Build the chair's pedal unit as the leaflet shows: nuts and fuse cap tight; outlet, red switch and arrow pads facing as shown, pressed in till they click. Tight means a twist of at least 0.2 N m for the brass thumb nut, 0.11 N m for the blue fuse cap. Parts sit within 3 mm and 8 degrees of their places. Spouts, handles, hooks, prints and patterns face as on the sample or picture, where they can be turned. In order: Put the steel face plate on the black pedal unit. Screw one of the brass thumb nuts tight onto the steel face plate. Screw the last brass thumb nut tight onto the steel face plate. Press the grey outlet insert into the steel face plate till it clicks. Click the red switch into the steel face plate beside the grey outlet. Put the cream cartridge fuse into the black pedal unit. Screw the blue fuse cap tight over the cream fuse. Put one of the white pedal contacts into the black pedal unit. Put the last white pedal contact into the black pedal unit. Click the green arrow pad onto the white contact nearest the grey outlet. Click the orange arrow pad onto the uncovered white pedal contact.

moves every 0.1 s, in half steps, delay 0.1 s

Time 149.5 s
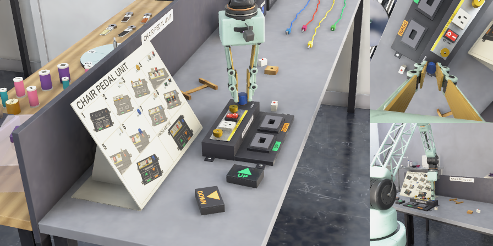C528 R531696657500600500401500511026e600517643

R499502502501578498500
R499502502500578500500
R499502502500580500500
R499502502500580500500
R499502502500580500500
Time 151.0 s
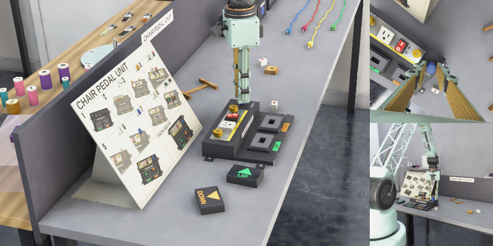C528 R530696658500600500487500599036e600518643

R500500500500436500500
R500500500500424500500
R502500501500420500500
R502500501500418500500
R500500500500418500500
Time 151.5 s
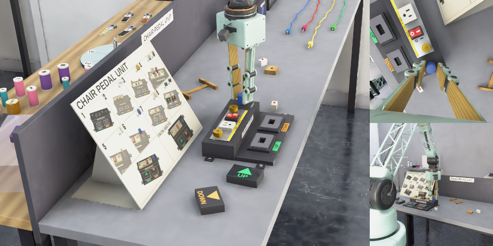C528 R531696658500600500427500568034e600518643

R500500500500418500500
R500500500500418500500
R500500500500420500500
R500500500500420500500
R500500500500418500500
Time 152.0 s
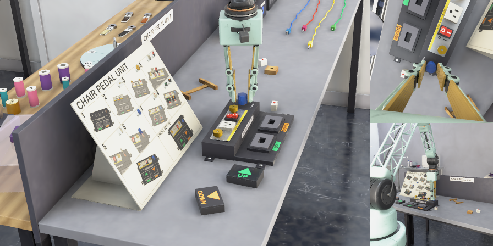C528 R530696658500600500400500504034e600518643

R500500500500418500500
R500500500500420500500
R500500500500420500500
R500500500500420500500
R500500500500422500500
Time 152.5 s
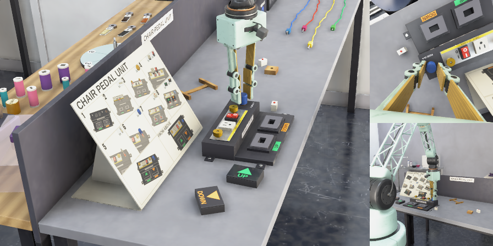C528 R531696658500600500426500433034e600518643

R500500500500422500500
R500500500500422500500
R500500500500422500500
R500500500500422500500
R500500500500422500500
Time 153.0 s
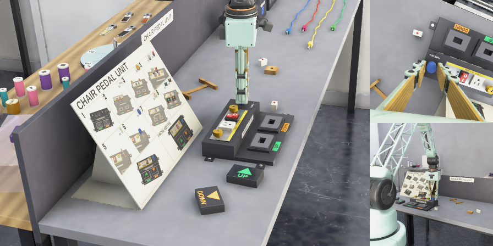C528 R531696658499600500492500400034e600517643

R500500500501422498500
R500500500501420498500
R501500498500420500500
R502500501500420500500
R500500500500420500500
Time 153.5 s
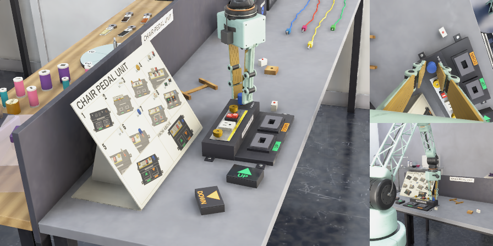C528 R531696658500600500569500427034e600518643

R500502500500418500500
R500500500500418500500
R500500500500418500500
R500500500500420500500
R500500500500420500500
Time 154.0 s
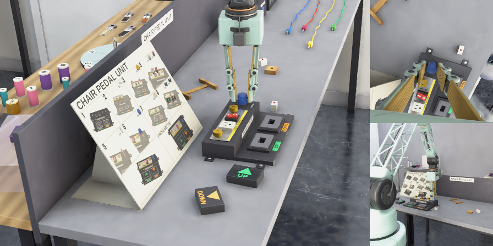C528 R531696658500600500599500489034e600518643

R500500500498418499500
R500500500498418499500
R500500500500418500500
R500500500500422500500
R500500500500452500500
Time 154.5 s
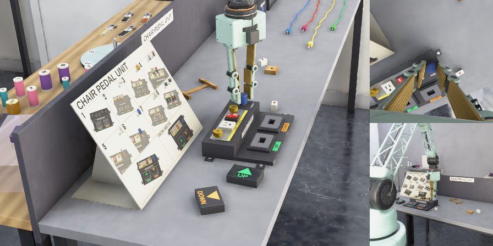C528 R531696658500600500573500568034e600518643

R500500500500482500500
hold
hold
R500500500500504500465
R500500500500510500500
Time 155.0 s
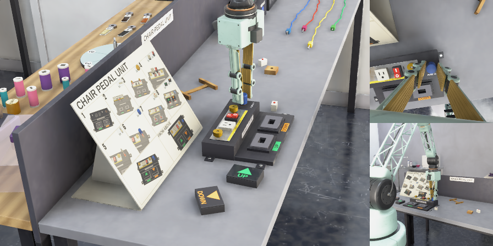C528 R531696658500600500562500578034e600518643

R500500500500528500500
R500500500500546500500
R500500500500564500500
R500500500500576500500
R500500500500580500500
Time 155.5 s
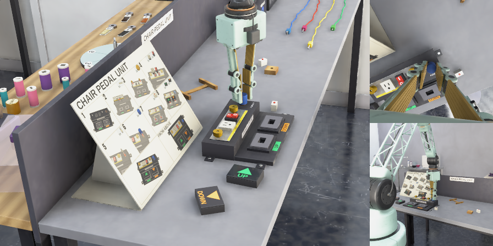C528 R531696658500600500585500553026e600518643

R500500500500582500500
R500500500500582500500
R500500500500580500500
R500500500500580500500
R500502500500582500500
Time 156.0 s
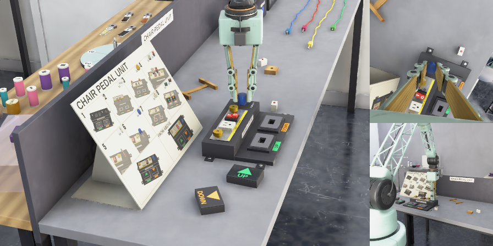C528 R531696658500600500598500479026e600518643

R500502500500582500500
R500500500500582500500
R500500500500580500500
R500500500500580500500
R500500500500582500500
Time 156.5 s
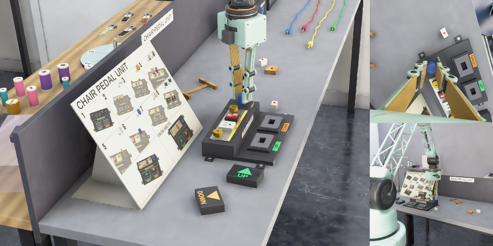C528 R531696658500600500554500416026e600518643

R500500500500580500500
R499500502500578500500
R499500502500578500500
R499500502500578500500
R500500500500578500500
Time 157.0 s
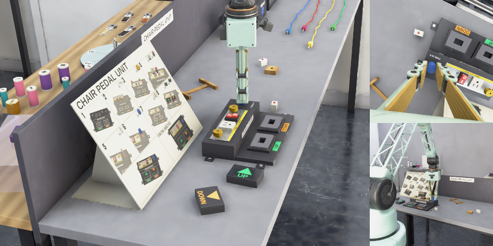C528 R531697657500600500481500402026e600518643

R500500500500578500500
R499500502500578500500
R499500502500580500500
R499500502500580500500
R499500502500580500500
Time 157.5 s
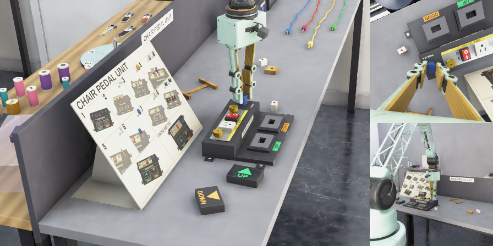C528 R531697657500600500415500448026e600518643

R499500502500582500500
R499500502500582500500
R499500502500582500500
R499500502500580500500
R499500502500580500500
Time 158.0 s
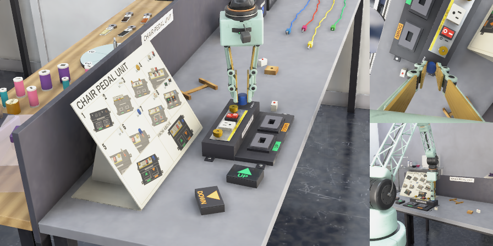C528 R531697657500600500401500515026e600518643

R499500502500582500500
R499500502500582500500
R500500500500582500500
R500500500500582500500
R500500500500580500500
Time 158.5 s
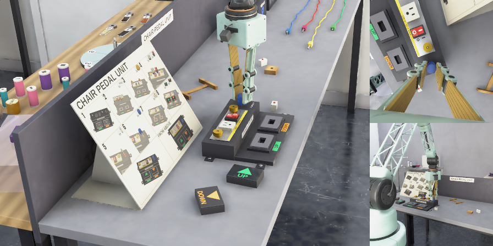C528 R531697657500600500440500580026e600518643

R500502500500576500500
R500500500500550500500
R500500500500518500500
hold
R500500500500500500500
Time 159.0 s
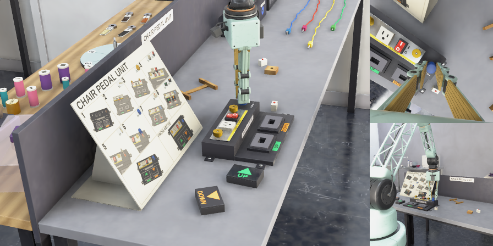C528 R531697657500600500489500599026e600518643

hold
R500500500500500500510
R500500500500498500509
R500500500500492500500
R500500500500476500500
R500500500500456500500
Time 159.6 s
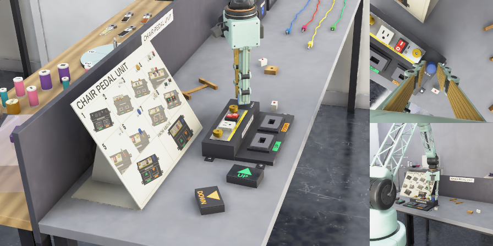C528 R531697657500600500484500599035e600518643

R500500500500438500500
R500500500500426500500
R500500500500420500500
R500500500500418500500
R500500500500418500500
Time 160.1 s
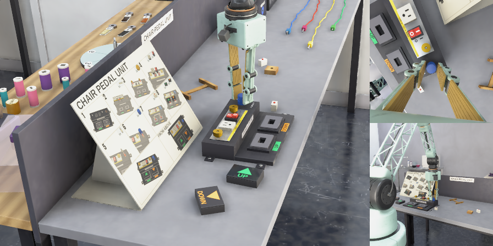C528 R531697657500600500428500569035e600518643

R500500500500418500500
R500500500500420500500
R500500500500420500500
R500502500500418500500
R502500501500418500500
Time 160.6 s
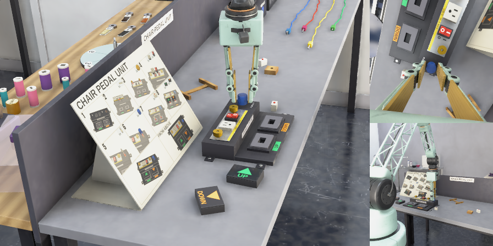C528 R531697657500600500400500498035e600518643

R502500501500420500500
R500500500500422500500
R498500499500422500500
R500500500500422500500
R500500500500422500500
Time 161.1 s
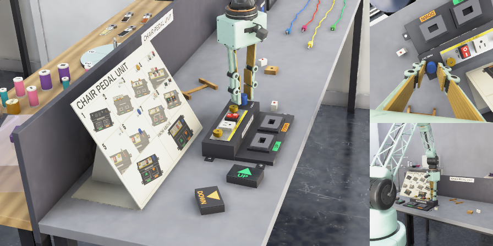C528 R531697657499600500429500429035e600518643

R500500500501422498500
R500500500501422498500
R500500500500422500500
R499500502500422500500
R500500500500420500500
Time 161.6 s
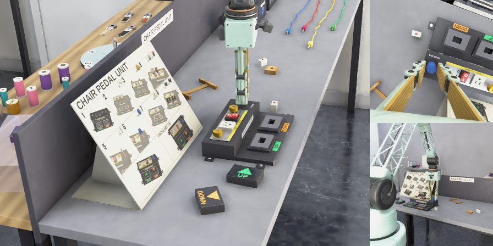C528 R531697658500600500489500401035e600518643

R500500500500418500500
R500500500500418500500
R500500500500420500500
R500500500500420500500
R500500500500418500500
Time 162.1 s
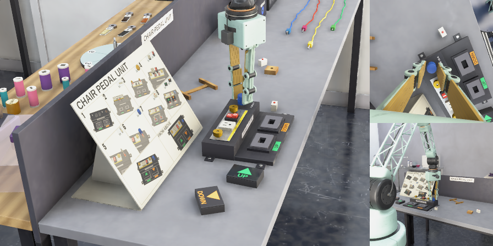C528 R531697658500600500567500426035e600518643

R500500500500418500500
R500500500500420500500
R500500500500420500500
R500500500500418500500
R500500500500418500500
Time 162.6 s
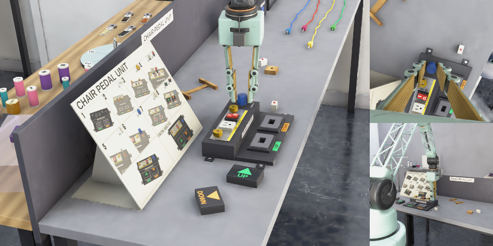C528 R531697658500600500599500487035e600518643

R500500500500420500500
R500500500500420500500
R500500500500418500500
R500500500500420500500
R500500500500446500500
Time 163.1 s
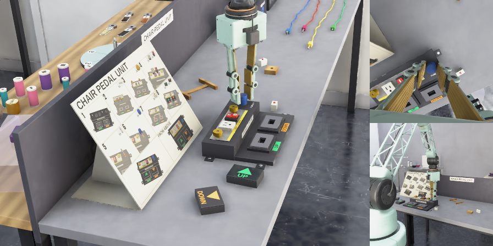C528 R531697658500600500574500567035e600518643

hold
hold
R500500500500504500465
R500500500500510500500
R500500500500526500500
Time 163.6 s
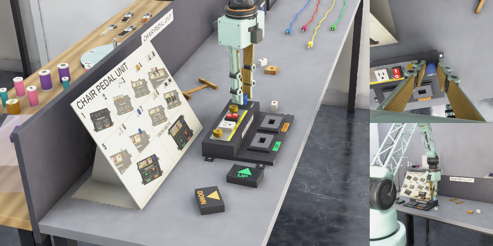C528 R531697658500600500564500577035e600518643

R500500500500546500500
R500500500500564500500
R500500500500576500500
R500500500500580500500
R500500500500582500500
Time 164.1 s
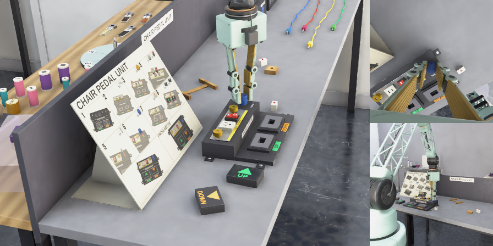C528 R531697658500600500592500540026e600518643

R500500500500582500500
R500500500500582500500
R500500500500582500500
R500500500500580500500
R500500500500580500500
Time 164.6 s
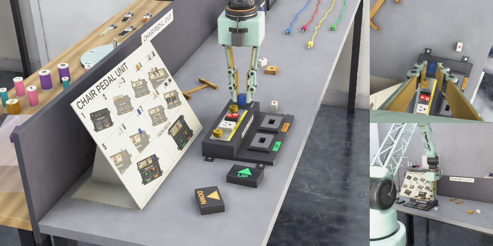C528 R531697658500600500593500463026e600518643

R500500500500582500500
R500500500500582500500
R500500500500582500500
R499500502500580500500
R499500502500580500500
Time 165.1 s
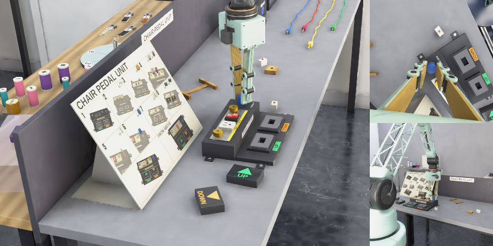C528 R531697658500600500533500406026e600518643

R499500502500578500500
R497500500500578500500
R499500502500578500500
R499500502500578500500
R499500502500580500500
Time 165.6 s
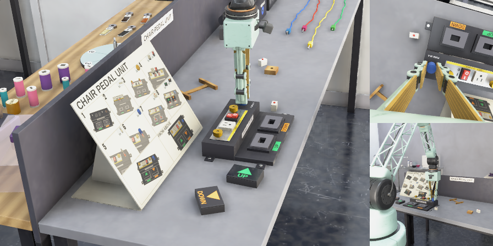C528 R531697657500600500467500406026e600518643

R499500502500580500500
R499500502500580500500
R499500502500582500500
R499500502500582500500
R499500502500582500500
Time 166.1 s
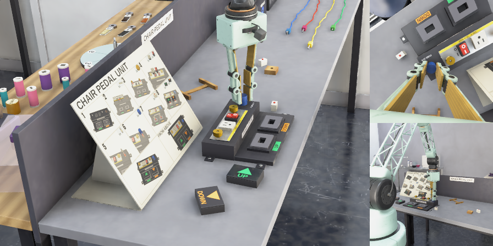C528 R531697657500600500410500456026e600518643

R499500502500580500500
R499500502500580500500
R500500503501582498500
R500500503501582498500
R500500503501582498500
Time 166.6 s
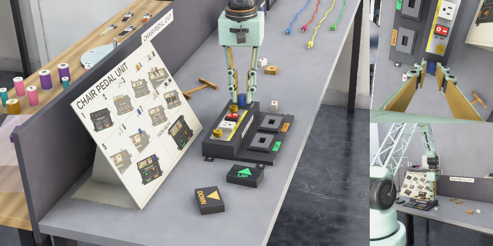C528 R531697657500600500405500531026e600518643

R500500503500580500500
R502500501500580500500
R502500501501582498500
R502500501501582498500
R502500501500576500500
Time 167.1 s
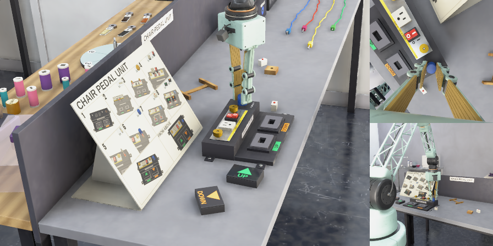C528 R531697657500600500455500589026e600518643

R502500501500546500500
hold
R502500501500502500500
hold
hold
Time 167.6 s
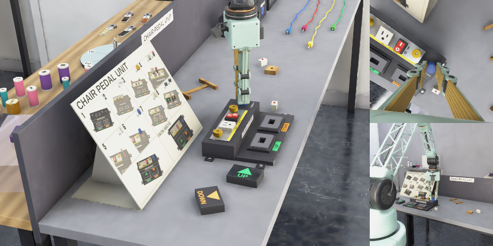C528 R531697657500600500490500599026e600518643

R502500501500496500510
R502500501501490498508
R500500500500472500500
R498500499500454500500
R500500500500438500500
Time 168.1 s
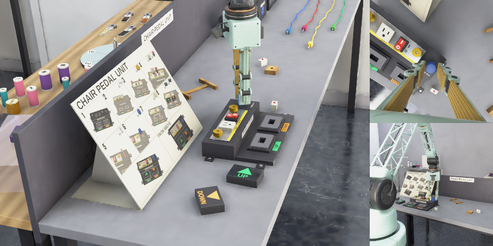C528 R531697658500600500480500598034e600518643

R500502500500426500500
R502500501500420500500
R500500500500420500500
R500500500500422500500
R500500500500422500500
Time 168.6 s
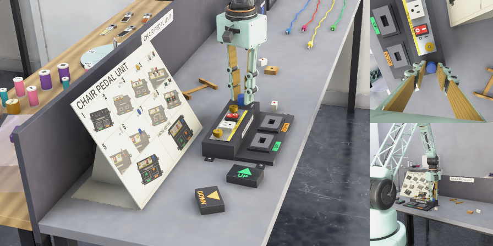C528 R531697658500600500418500557034e600518643

R500500500500420500500
R500500500500420500500
R500500500500422500500
R500500500500422500500
R500500500500420500500
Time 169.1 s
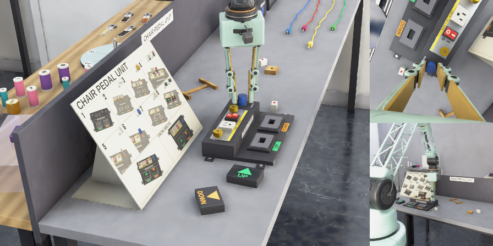C528 R531697658500600500401500485034e600518643

R500500500500420500500
R500500500500422500500
R500500500500422500500
R500500500501422498500
R500500500501422498500
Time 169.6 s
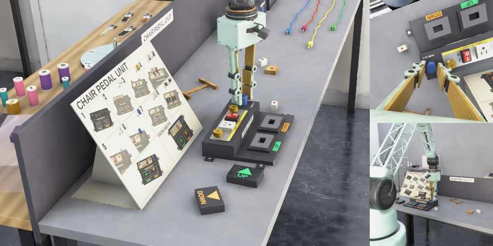C528 R531697658500600500439500421034e600518643

R500500500500420500500
R500500500500420500500
R500500500500424500500
R500502500500448500500
R502500501500480500500
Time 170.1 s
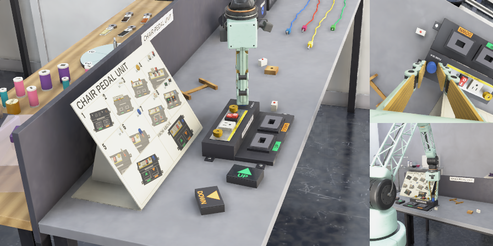C528 R531697658500600500502500400034e600518643

hold
hold
R500500500500502500465
hold
hold
